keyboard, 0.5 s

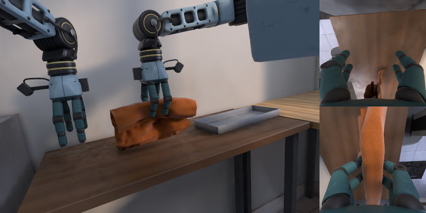R -18 103 494, 0 100 0, 37 0 -93, 16, tips 19 -22 131, 19 10 130, -19 11 131, -19 -22 131. L -219 116 419, 0 100 0, -34 0 94, 100, tips 18 58 131, 19 -58 131, -19 -58 131, -19 58 131. Base. Camera 216, -2 18 98, 99 11 0

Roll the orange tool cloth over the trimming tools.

R> x15 L> x1
